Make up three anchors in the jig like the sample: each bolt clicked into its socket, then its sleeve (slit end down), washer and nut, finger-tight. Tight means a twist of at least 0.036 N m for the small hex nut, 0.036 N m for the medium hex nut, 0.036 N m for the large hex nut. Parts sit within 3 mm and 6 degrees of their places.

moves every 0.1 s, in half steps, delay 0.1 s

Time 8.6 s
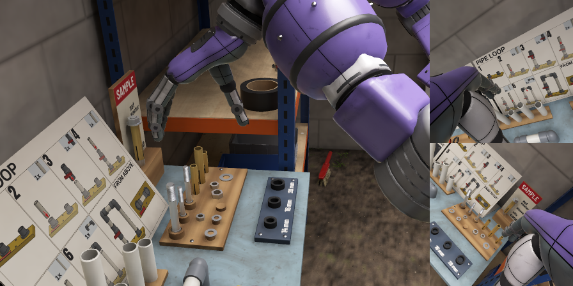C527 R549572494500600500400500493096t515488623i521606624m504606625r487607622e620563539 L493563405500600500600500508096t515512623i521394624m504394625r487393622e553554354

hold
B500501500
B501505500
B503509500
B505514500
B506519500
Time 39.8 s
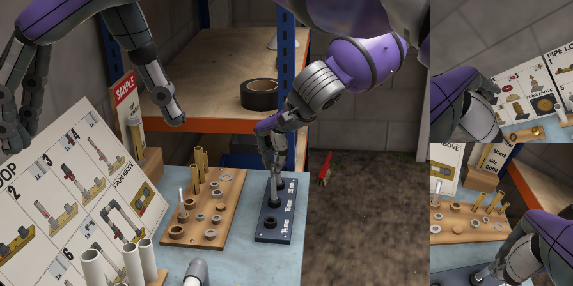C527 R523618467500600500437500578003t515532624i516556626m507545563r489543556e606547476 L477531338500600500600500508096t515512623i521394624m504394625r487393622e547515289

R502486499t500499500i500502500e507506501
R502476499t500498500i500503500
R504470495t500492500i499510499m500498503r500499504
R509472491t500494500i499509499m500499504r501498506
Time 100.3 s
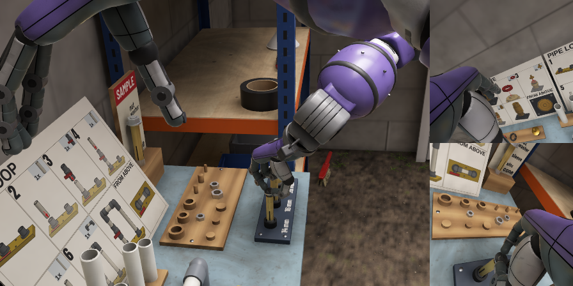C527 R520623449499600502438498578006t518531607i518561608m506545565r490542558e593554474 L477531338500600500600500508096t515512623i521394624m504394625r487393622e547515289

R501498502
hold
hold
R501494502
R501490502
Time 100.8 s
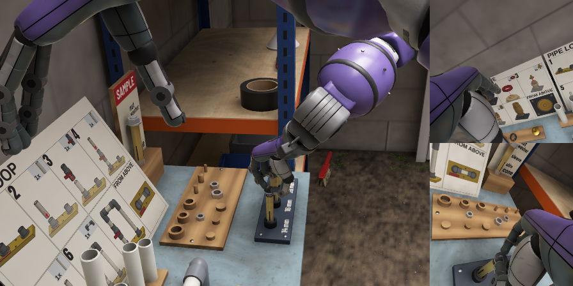C527 R520623449499600502438498578006t518531607i518560608m506545565r490542558e593554475 L477531338500600500600500508096t515512623i521394624m504394625r487393622e547515289

hold
hold
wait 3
R499500498
hold
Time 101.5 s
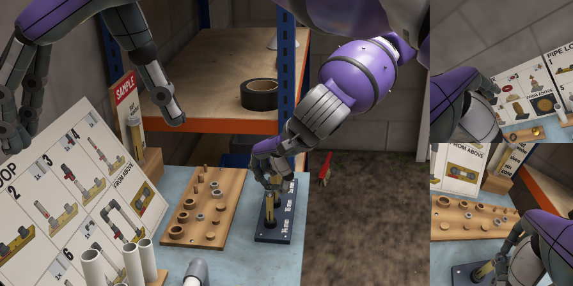C527 R520621449499600502438498578006t518531607i518561608m506545565r490542558e594554475 L477531338500600500600500508096t515512623i521394624m504394625r487393622e547515289

hold
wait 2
R500502500
R500506500
R500508500
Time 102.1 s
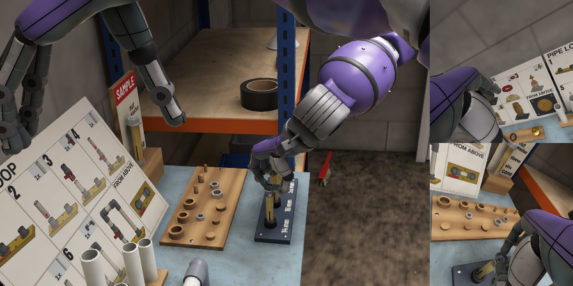C527 R520622449499600502438498578006t518531607i518561608m506545565r490542558e594554475 L477531338500600500600500508096t515512623i521394624m504394625r487393622e547515289

R500510500
R500510500
R500512500
R498498501
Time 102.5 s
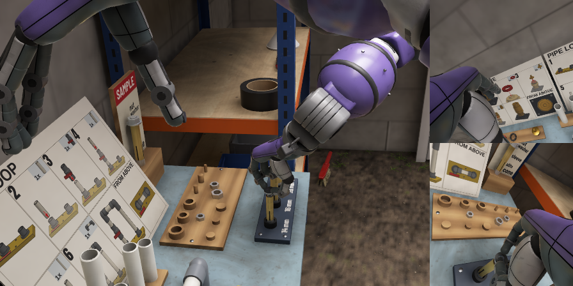C527 R520623449499600502438498578006t518531607i518561608m506545565r490542558e593554475 L478531338500600500600500508096t515512623i521394624m504394625r487393622e547515289

hold
hold
hold
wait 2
R501496502
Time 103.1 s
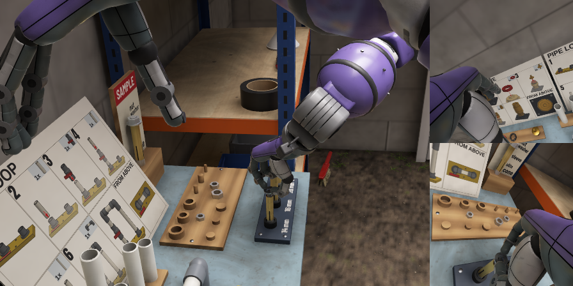C527 R520623449499600502438498578006t518531607i518560608m506545565r490542558e593554474 L477531338500600500600500508096t515512623i521394624m504394625r487393622e547515289

R501490502
hold
hold
hold
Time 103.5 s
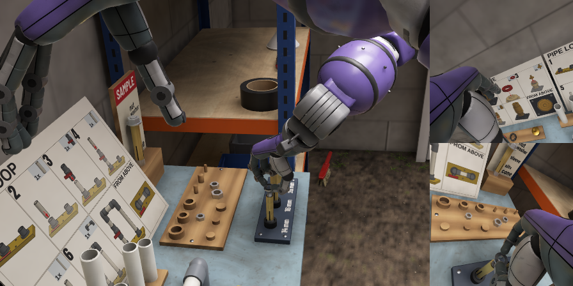C527 R520621449499600502438498578006t518531607i518560608m506545565r490542558e594554475 L477531338500600500600500508096t515512623i521394624m504394625r487393622e547515289

hold
R500502500
R499504498
R499508498
R500510500
R500510500
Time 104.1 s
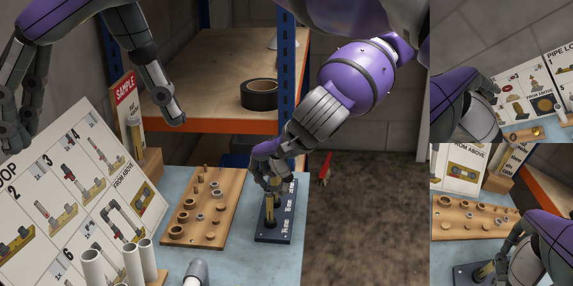C527 R520622449499600502438498578006t518531607i518560608m506545565r490542558e593554475 L477531338500600500600500508096t515512623i521394624m504394625r487393622e547515289

R500500500
hold
hold
hold
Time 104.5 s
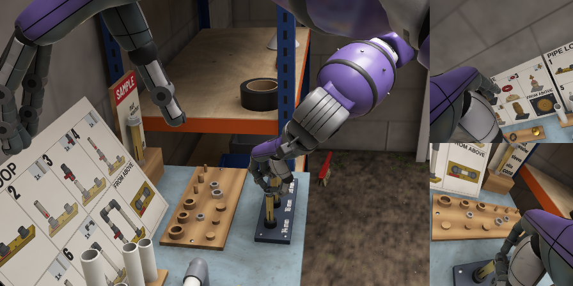C527 R520623449499600502438498578006t518531607i518561608m506545565r490542558e593554474 L477531338500600500600500508096t515512623i521394624m504394625r487393622e547515289

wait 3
R501496502
R501492502
hold
R500496500
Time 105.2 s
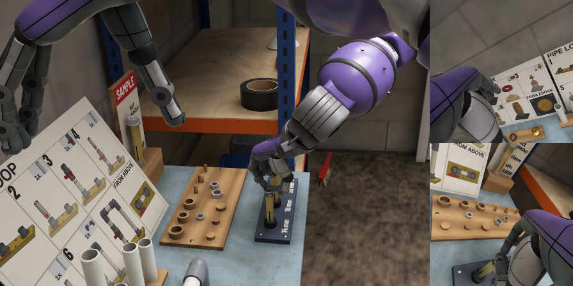C527 R520622449499600502438498578006t518531607i518561608m506545565r490542558e594554475 L477531338500600500600500508096t515512623i521394624m504394625r487393622e547515289

hold
hold
hold
R501502497
R501504497
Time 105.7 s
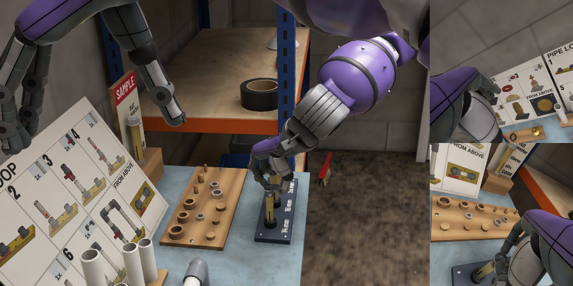C527 R520621449499600502438498578006t518531607i518561608m506545565r490542558e594554475 L477531338500600500600500508096t515512623i521394624m504394625r487393622e547515289

R501506497
R500508500
R500510500
R500512500
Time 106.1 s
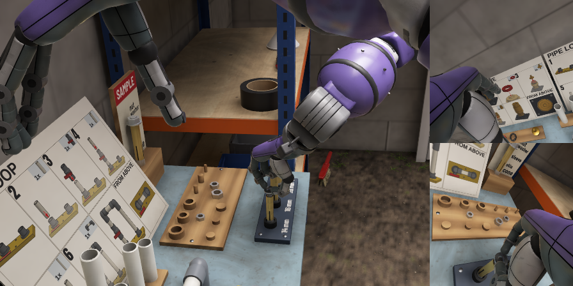C527 R520623449499600502438498578006t518531607i518561608m506545565r490542558e593554474 L477531338500600500600500508096t515512623i521394624m504394625r487393622e547515289

R500512500
R500512500
R500508500
R500504500
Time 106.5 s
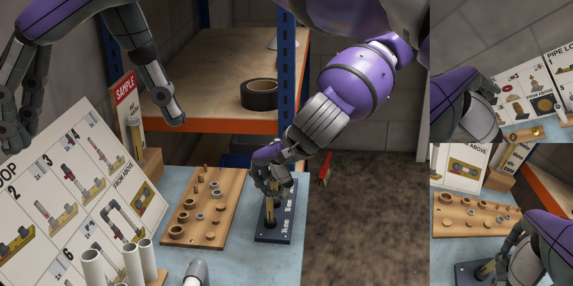C527 R520625449499600502438498578006t518531607i518561608m506545565r490542558e593555474 L477531338500600500600500508096t515512623i521394624m504394625r487393622e547515289

hold
hold
R500500500t499502499i500497499
Rt500501500i500499500
R500498500t500499500i500501500
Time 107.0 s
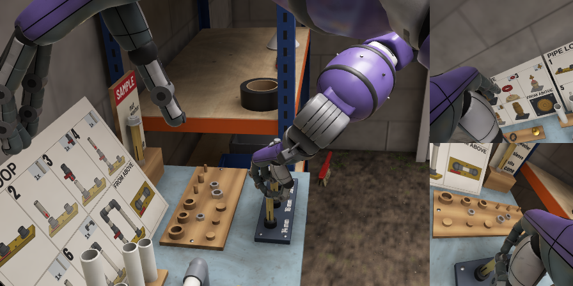C527 R520625449499600502438498578006t517531607i518561609m506545565r490542558e593555474 L477531338500600500600500508096t515512623i521394624m504394625r487393622e547515289

Rt500498500i500502500
R500500500t500497501i500503500
Rt500496500i499505500m500500501r500500501
Rt499492499i499509499m500499505r500499504
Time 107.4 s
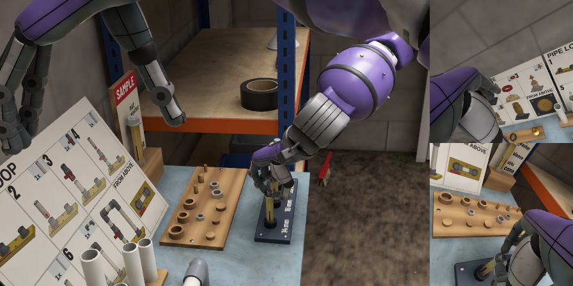C527 R520625449499600502438498578010t517529607i518563609m506545565r490542558e593555474 L477531338500600500600500508096t515512623i521394624m504394625r487393622e547515289

Rt499495499i499507499m500499507r500499505
Rm500499507r500499505
R500496500t500499500i500502500r500499504
R498482501500498500500m500500502
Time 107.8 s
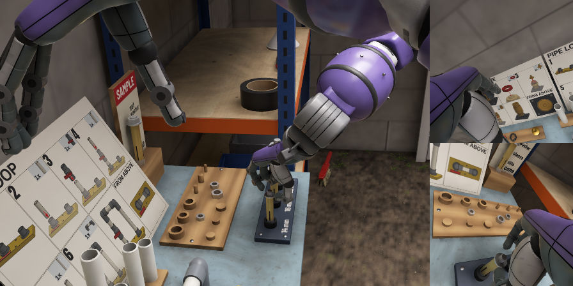C527 R520625449499600502438498578019t517523606i517571608m506543572r490541563e593555474 L477531338500600500600500508096t515512623i521394624m504394625r487393622e547515289

R494466506t500499500m500500501r500500502
R482468521500496500500
R467482539500496500500
R449502557500494500500
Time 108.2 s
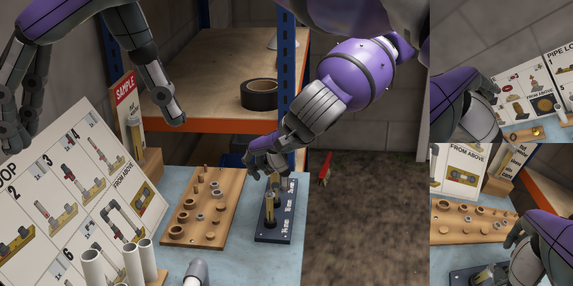C527 R518620452499600502436498577020t517522606i517572608m506543574r490540566e594553475 L478531338500600500600500508096t515512623i521394624m504394625r487393622e547515289

R440518565498492501500
R437530569499492503500
R438536570501492502500
R440542569501492502500
